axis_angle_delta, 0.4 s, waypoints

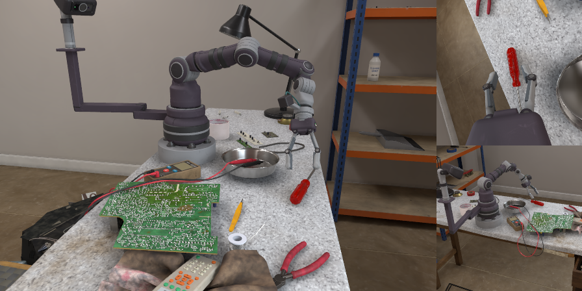R 178 323 833, 60 2 -80, -22 -96 -19, 48. Camera 896 275 1112, -93 -19 -32, -20 98 0

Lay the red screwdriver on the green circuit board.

position: 0.3 0.0 -1.2; rotation: 0.10 -0.99 0.06 0.8
